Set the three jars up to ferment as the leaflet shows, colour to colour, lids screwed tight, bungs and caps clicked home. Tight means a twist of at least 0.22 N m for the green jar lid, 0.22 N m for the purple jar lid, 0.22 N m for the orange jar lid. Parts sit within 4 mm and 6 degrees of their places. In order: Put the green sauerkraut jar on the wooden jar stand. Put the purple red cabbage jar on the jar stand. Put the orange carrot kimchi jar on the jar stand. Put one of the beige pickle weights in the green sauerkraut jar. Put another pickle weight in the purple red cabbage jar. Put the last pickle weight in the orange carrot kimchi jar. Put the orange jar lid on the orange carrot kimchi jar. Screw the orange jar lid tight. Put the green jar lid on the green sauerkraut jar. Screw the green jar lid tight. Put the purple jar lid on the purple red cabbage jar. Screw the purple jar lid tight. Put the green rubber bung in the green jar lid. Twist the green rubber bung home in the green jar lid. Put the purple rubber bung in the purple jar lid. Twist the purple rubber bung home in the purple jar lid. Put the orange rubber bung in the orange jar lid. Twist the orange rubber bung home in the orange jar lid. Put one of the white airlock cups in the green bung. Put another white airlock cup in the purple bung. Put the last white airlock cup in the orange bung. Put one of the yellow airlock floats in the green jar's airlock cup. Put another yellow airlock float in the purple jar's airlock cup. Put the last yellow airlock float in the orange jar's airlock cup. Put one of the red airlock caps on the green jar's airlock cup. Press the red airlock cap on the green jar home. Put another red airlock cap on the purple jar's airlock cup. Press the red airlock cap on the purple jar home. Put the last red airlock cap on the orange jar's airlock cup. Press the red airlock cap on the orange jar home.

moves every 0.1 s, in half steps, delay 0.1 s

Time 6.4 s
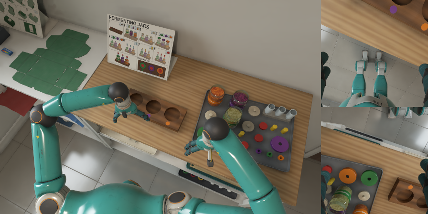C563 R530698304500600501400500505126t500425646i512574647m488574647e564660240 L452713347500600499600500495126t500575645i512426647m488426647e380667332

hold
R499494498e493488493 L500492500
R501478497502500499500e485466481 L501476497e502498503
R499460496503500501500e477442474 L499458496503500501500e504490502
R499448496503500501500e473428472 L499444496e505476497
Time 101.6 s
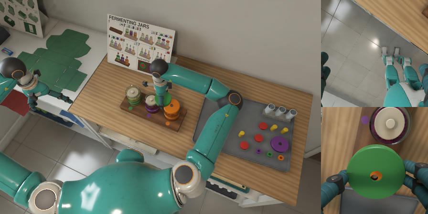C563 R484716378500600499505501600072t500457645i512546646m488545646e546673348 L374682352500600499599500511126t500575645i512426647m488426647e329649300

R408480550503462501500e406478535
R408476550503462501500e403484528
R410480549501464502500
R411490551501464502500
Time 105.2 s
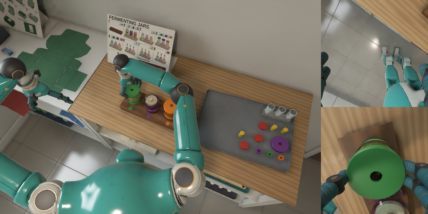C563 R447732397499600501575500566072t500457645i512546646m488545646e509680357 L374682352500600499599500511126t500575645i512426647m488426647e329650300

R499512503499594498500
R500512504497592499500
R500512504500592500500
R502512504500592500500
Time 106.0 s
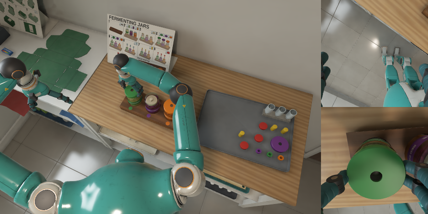C563 R446733398500600500581500441072t500457645i512546646m488545646e508680357 L374682352500600499599500511126t500575645i512426647m488426647e329650300

R504512503500594500500
R504512503500594500500
R504512503500592500500
R504512500500592500500
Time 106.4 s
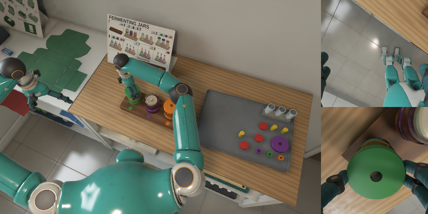C563 R447733398500600500526500403072t500457645i512546646m488545646e509680357 L374682352500600499599500511126t500575645i512426647m488426647e329650300

R504512500500592500500
R504512500500592500500
R504512500499592498500
R504512498499594498500
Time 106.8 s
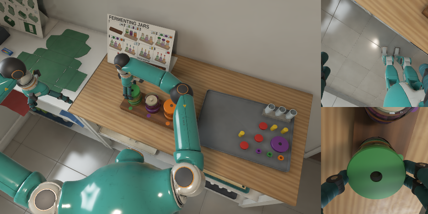C563 R447733398499600500461500408072t500457645i512546646m488545646e509680357 L374682352500600499599500511126t500575645i512426647m488426647e329650300

R504514498499594498500
R504514498500592500500
R504512498502592499500
R501514497499592498500
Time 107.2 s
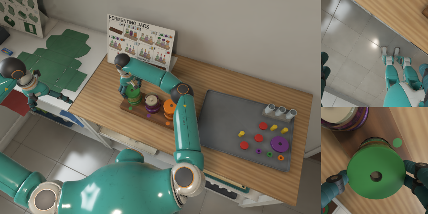C563 R448733398499600500412499453072t500457645i512546646m488545646e510680357 L374682352500600499599500511126t500575645i512426647m488426647e329650300

R501514497499590498500
R501512497499580498500
R501512497499564498500
R502512499499538498500
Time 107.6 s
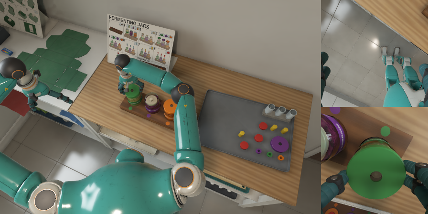C563 R448733398499600500401499512072t500457645i512546646m488545646e510680357 L374682352500600499599500511126t500575645i512426647m488426647e329650300

hold
hold
Rt500536491i500468494m500469494
R502508499t500518498i500484499m500485499
R502502499499496498500t500499500i500500501m500500501
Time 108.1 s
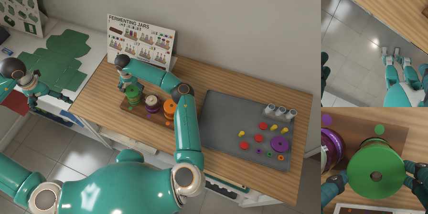C563 R448733398499600500403499523072t500457645i512546646m488545646e510680357 L374682352500600499599500511126t500575645i512426647m488426647e329650300

R500502500499476498500t500498500i500502500m500502500
R500502500499452498500t500498500i500503500m500503500
R501502502500428500500t500497500i500503500m500503500
R501502502498410501500t500494500i500504500m500504500
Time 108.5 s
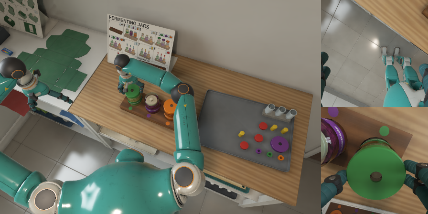C563 R448733398500600500400500490079t500453645i512549647m488549647e510680357 L374681352500600499599500511126t500575645i512426647m488426647e329650300

R501502502498404501500t500494500i500502500m500504500
R499502503500402500500t500497500i500500499m500501500
R499502503500402500500i500499500m500499500
R498502501500402500500
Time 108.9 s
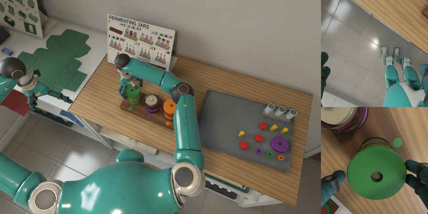C563 R448733398499600500431500427085t500449645i512550646m488551647e510680357 L374681352500600500599500511126t500575645i512426647m488426647e329650300

R498500501500404500500
R498500501500404500500
R498502501500402500500
R497502499500402500500
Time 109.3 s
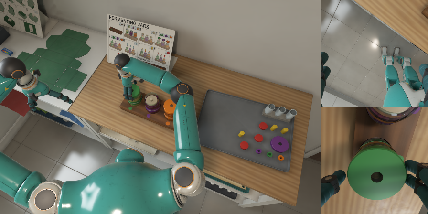C563 R447733399499600500496500400084t500449645i512550647m488550647e509680357 L374681352500600499599500511126t500575645i512426647m488426647e329650300

R497502499500402500500
R497502499500404500500
R497502499500404500500
R499500498500402500500
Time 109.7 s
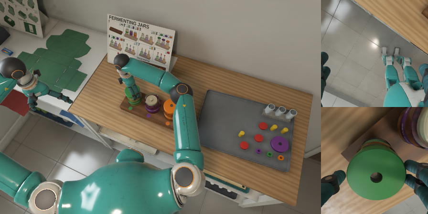C563 R447733398499600500563500422084t500449645i512550647m488550647e509680357 L374682352500600499599500511126t500575645i512426647m488426647e329650300

R499500498500402500500
R500500500500406500500
R499502498499418498500
R499502498499438498500
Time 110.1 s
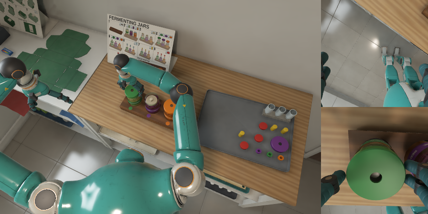C563 R447733398500600500598500479084t500449645i512550647m488550647e509680357 L374682352500600499599500511126t500575645i512426647m488426647e329650300

R500500500500464500500
hold
R500500500
Rt500504501i500496500m500496500
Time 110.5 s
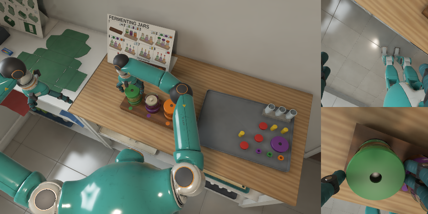C563 R447733398500600500600500495084t500449645i512550647m488550647e509679357 L374682352500600499599500511126t500575645i512426647m488426647e329650300

Rt500511501i500488500m500488500
R500502500t500509500i500493500m500494500
Rt500520498i500485499m500485499
Rt500533493i500475497m500475497
Rt500536491i500471496m500472496
Rt500539489i500467494m500468494
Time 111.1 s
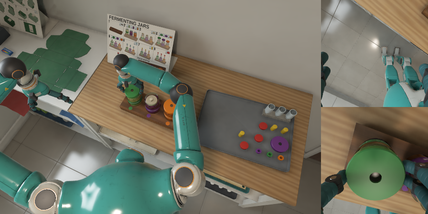C563 R447733398500600500600500495072t500457645i512546646m488546647e509680357 L374682352500600499599500511126t500575645i512426647m488426647e329650300

Rm500467494
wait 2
R500502500500514500500
R501508502500540500500
R501512502500564500500
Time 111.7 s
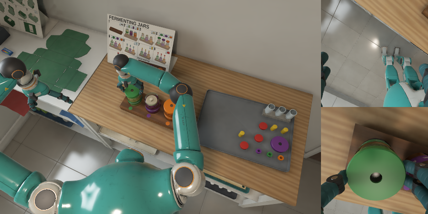C563 R447734398500600500598500482072t500457645i512546646m488546647e508680357 L374682352500600499599500511126t500575645i512426647m488426647e329650300

R501516502500580500500
R501516502500588500500
R503514501500590500500
R503514501500592500500
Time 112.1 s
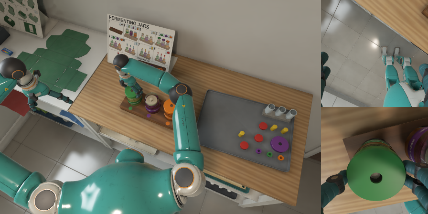C563 R447734398500600500570500429072t500457645i512546646m488546646e508680357 L374682352500600499599500511126t500575645i512426647m488426647e329650300

R503514501500592500500
R503514501501592502500
R503512501501590502500
R503512501500590500500
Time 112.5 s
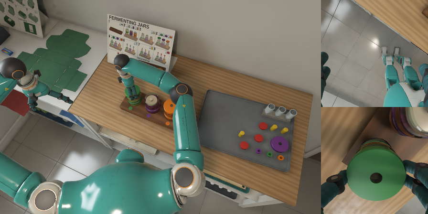C563 R447734398499600500510500401072t500457645i512546646m488546646e509680357 L374682352500600499599500511126t500575645i512426647m488426647e329650300

R503512501500590500500
R502512499502582499500
R502512499502570499500
R501512502499558498500
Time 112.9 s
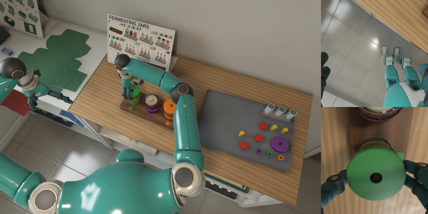C563 R447734398499600500453500412072t500457645i512546646m488546646e509680357 L374682352500600499599500511126t500575645i512426647m488426647e329650300

R501512502499546498500
R500512500502534499500
R503512501502528499500
R501512502499526498500
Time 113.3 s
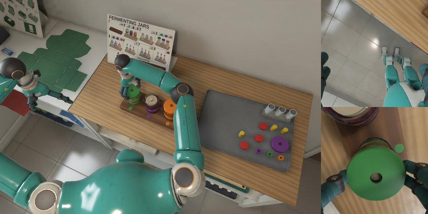C563 R447734398499600500431499427072t500457645i512546646m488546646e510680357 L374682352500600499599500511126t500575645i512426647m488426647e329650300

R501514502499524498500
R499500503500498500500
R501500502
hold
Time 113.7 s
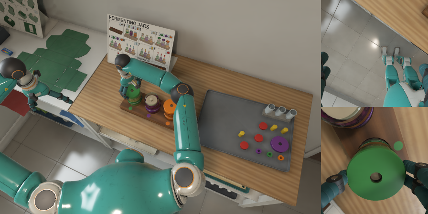C563 R447734398499600499429499430072t500457645i512546646m488546646e510680357 L374682353500600499599500511126t500575645i512426647m488426647e329650300

hold
R500502500
hold
R500506500500508500500
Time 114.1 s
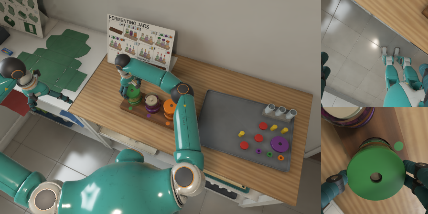C563 R447734398499600499429499430072t500457645i512546646m488546646e510680357 L374681352500600500599500511126t500575645i512426647m488426647e329650300

R500512500500518500500
R502516499500524500500
R502516499499526498500
R502516499499520498500
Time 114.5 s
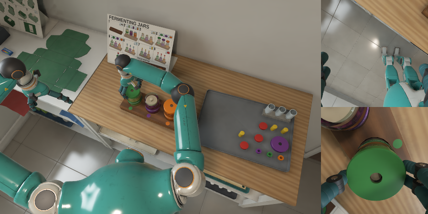C563 R447734398499600500419499441072t500457645i512546646m488545646e510680357 L374682352500600499599500511126t500575645i512426647m488426647e329650300

hold
hold
R500510500498512496500
R500504500500522496500
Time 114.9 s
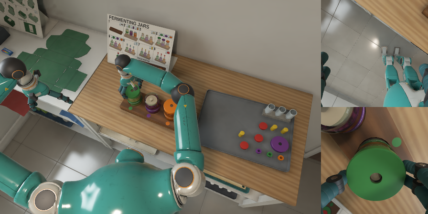C563 R447734398499600499416499445072t500457645i512546646m488545646e510680357 L374682352500600499599500511126t500575645i512426647m488426647e329650300

R500502500501524497500
R503504501501522497500t500529494i500475497m500475497
R502504504501516497500t500510499i500491500m500491500
Rt500499500i500501500m500501500
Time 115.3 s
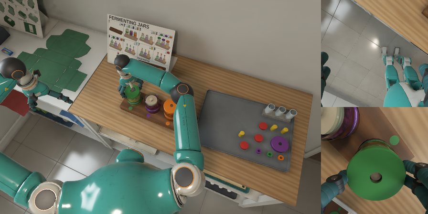C563 R447734398500600499410500457073t500456645i512546646m488546646e509679357 L374681352500600500599500511126t500575645i512426647m488426647e329650300

Rt500498500i500502500m500502500
Rt500497500i500503500m500503500
Rt500496500i500503500m500503500
Rt500491500i500506500m500507500
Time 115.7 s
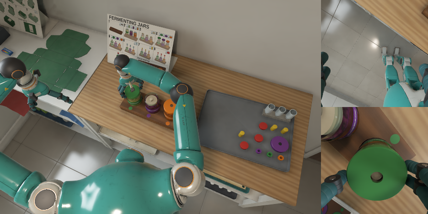C563 R447734398501600500409500458080t500453645i512550646m488549646e509679357 L374682353500600499599500511126t500575645i512426647m488426647e329650300

Rt500493500i500506500
Ri500503500m500503500
Ri500499500m500499500
R500498500t500497500i500501500m500501500
R500480500t500496500m500502500
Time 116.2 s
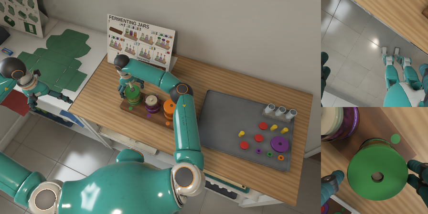C563 R448734398501600500409501458091t500446645i512554646m488554646e509679357 L374682352500600499599500511126t500575645i512426647m488426647e329650300

R504458498
R517434490
R537426480498498501500
R564448468498496501500
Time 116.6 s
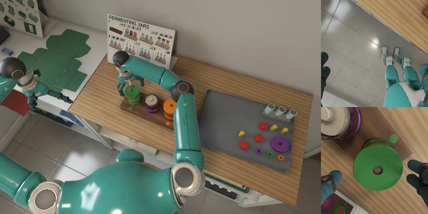C563 R450724397501600500409501458096t500443645i512555646m488556647e513673356 L374682352500600499599500511126t500575645i512426647m488426647e329650300

R587480455500496500500
R599504447499496498500
R599508447497496499500
R599512447497496499500
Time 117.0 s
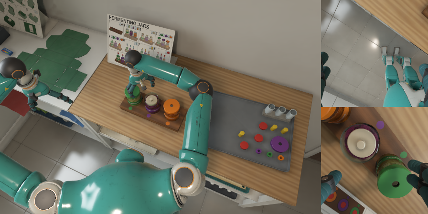C563 R468719387501600500411501455096t500443645i512555646m488556646e536672352 L374682353500600499599500511126t500575645i512426647m488426647e329650300

R597512448498496501500
R597512448498496501500
R600512449
R600512449497496499500
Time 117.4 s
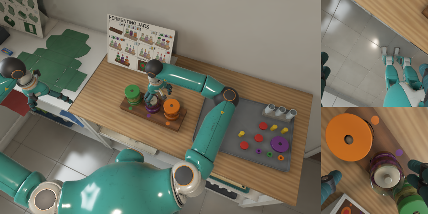C563 R489722375500600501412500453096t500443645i512555646m488556646e558672341 L374682352500600499599500511126t500575645i512426647m488426647e329650300

R598512449497496499500
R599510451498496501500
R599510451498496501500
R600510453
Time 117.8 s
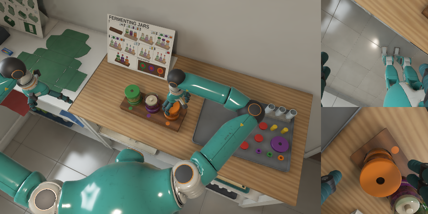C563 R510724365500600500413500450096t500443645i512555646m488556646e575670323 L374682353500600499599500511126t500575645i512426647m488426647e329650300

R600512455497496499500
R602512459
R600510459500496500500
R603510460500496500500
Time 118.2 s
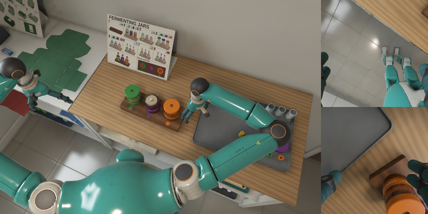C563 R532726355500600499415500448096t500443645i512555646m488556646e585663300 L374682353500600499599500511126t500575645i512426647m488426647e329650300

R603510460500496500500
R604510462
R604510467500496500500
R605512468e492474431
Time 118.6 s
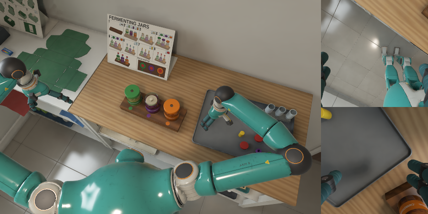C563 R554728346500600500416500446096t500443645i512555646m488556646e585653279 L374682352500600499599500511126t500575645i512426647m488426647e329650300

R606512468500496500500e492482442
R605510470500496500500e490484451
R605510470499496498500e490486465
R606512472499496498500e493492475
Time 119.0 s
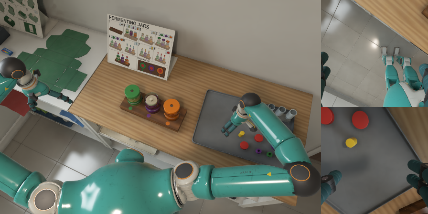C563 R577731340500600500418500443096t500443645i512555646m488556646e583650268 L374682352500600499599500511126t500575645i512426647m488426647e329650300

R607508474500496500500
R607510474500496500500
R607512474
R607512474499496498500
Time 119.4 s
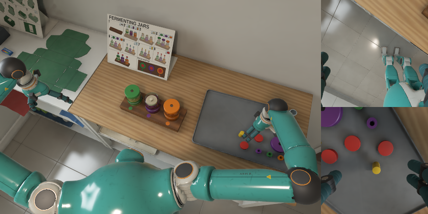C563 R600733334500600499419500441096t500443645i512555646m488556646e583649266 L374682352500600499599500511126t500575645i512426647m488426647e329650300

R605512475
R605516475502496499500e512520516
R600526477502496499500e514526524
R578544483501496497500
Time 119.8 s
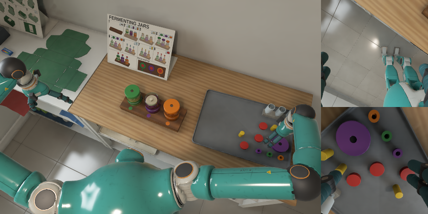C563 R623736328500600500421500439096t500443645i512555646m488556646e585653270 L374682353500600499599500511126t500575645i512426647m488426647e329650300

R552560489499496498500
R526554494
R509540496
R501520497
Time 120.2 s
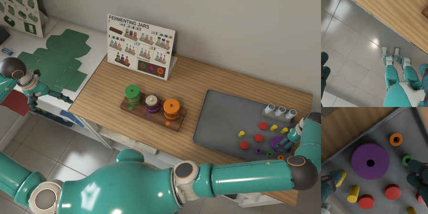C563 R633747326500600499422499437096t500443645i512555646m488556646e587657276 L374682353500600499599500511126t500575645i512426647m488426647e329650300

hold
hold
hold
R502510508t500503500i500499500m500499500
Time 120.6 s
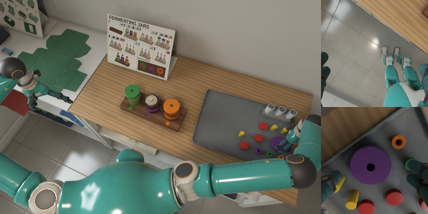C563 R633748325500600499422500437096t500443645i512555646m488556646e587657277 L374682352500600499599500511126t500575645i512426647m488426647e329650300

R501520513t500507501i500495501m500496501
R501530513t500503500i500498500m500497500
R502534510t500507501i500495501m500495501
R500538504t500513500i500490500m500490500
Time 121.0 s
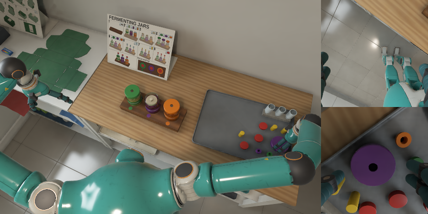C563 R633753327500600499422500437089t500447646i512553647m488553647e588660281 L374682353500600499599500511126t500575645i512426647m488426647e329650300

R501534502t500517499i500487500m500487500
R500526500t500495499i500503499m500503499
R500520500t500488500i500507500
R498518501t500506500i500489500m500489500
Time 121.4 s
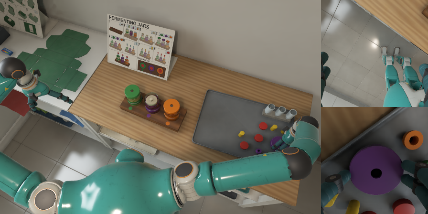C563 R633759328501600499422500437079t500453645i512548647m488549647e588662284 L373682352500600499599500511126t500575645i512426647m488426647e329650300

Rt500527497i500475498m500475498
Rt500541492i500465495m500466495
R499500498t500537491i500470494m500471494
Rt500539490i500468494m500470494
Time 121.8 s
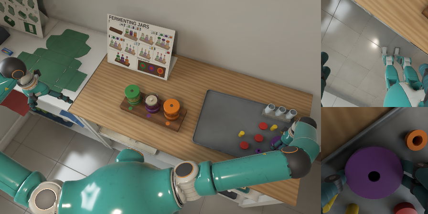C563 R633760328501600499422500437072t500454646i512543647m488543647e588662284 L374682352500600499599500511126t500575645i512426647m488426647e329650300

hold
hold
R502480499500494500500
R498458501503484501500
R481434507503460501500
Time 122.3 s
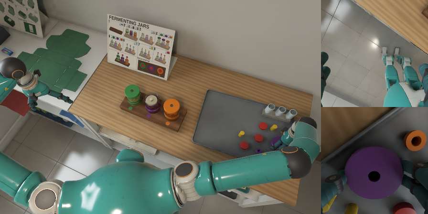C563 R634758328501600499425500434072t500454645i512543647m488543646e588661282 L374682353500600499599500511126t500575645i512426647m488426647e329650300

R462422513501436502500
R435432522500424500500e493476457
R414456529500422500500e494486463
R403472533501420502500
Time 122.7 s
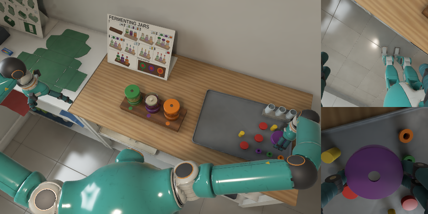C563 R623744331500600500462500407072t500454645i512543647m488543646e586655273 L374682352500600499599500511126t500575645i512426647m488426647e329650300

R401478533501420502500
R399478534501422502500
R399480534500422500500
R399482534500420500500
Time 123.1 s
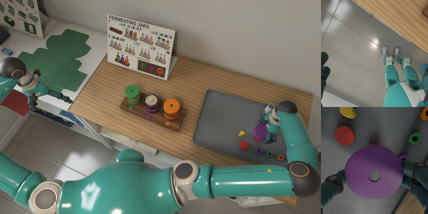C563 R602739339500600500520500402072t500454645i512543647m488543646e586654271 L374682352500600499599500511126t500575645i512426647m488426647e329650300

R402482535501420502500
R400480536499422503500
R401480533498422501500
R399482534500422500500
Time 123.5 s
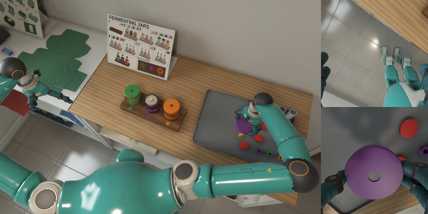C563 R580735347500600500572500430072t500454645i512543647m488543646e586656276 L374682352500600499599500511126t500575645i512426647m488426647e329650300

R401482533501422502500
R401480533501422502500
R401480533499422503500
R400480536498420501500
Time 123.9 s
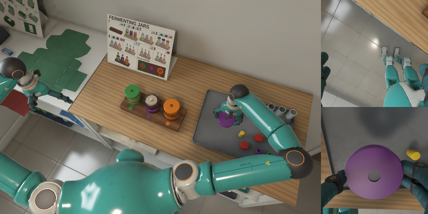C563 R559730354500600500598500482072t500454645i512543647m488543646e587659288 L374682352500600499599500511126t500575645i512426647m488426647e329650300

R400482536500420500500
R399480534501420502500e479512583 Le499500498
R401480533501422502500
R402478535501422502500
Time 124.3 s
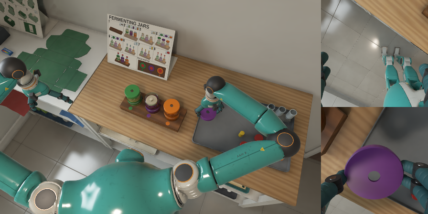C563 R537726362500600500592500540072t500454645i512543647m488543646e583662306 L374682353500600499599500511126t500575645i512426647m488426647e329650300

R401484533500422500500
R401482533500422500500
R399480534500422500500
R399480534500422500500e435504582
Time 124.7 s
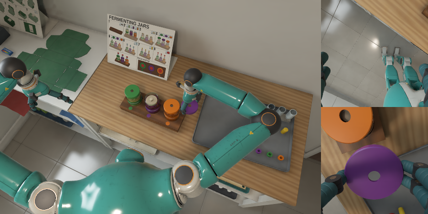C563 R515722369500600500554500584072t500454645i512543647m488543646e572665325 L374682353500600499599500511126t500575645i512426647m488426647e329650300

R400480536501420502500
R402482535500422500500
R401482533500422500500
R399480534500420500500
